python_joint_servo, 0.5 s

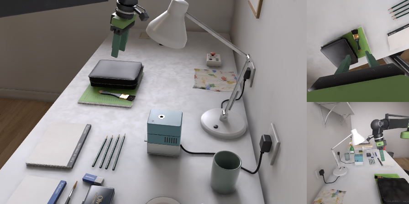R joints -87 357 11 -98 54, 41 841 220, -20 -14 -97, 56 -83 0, 54. Torso joints 709. Camera 931 353 654, -67 49 -56, 59 81 0
arm.servo_j([-1.523, 0.357, 0.196, -1.717, 0.945])
arm.gripper.move(0.054)
torso.move(0.709)

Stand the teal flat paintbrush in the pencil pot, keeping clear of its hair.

arm.servo_j([-1.522, 0.357, 0.196, -1.718, 0.944])
torso.move(0.651)
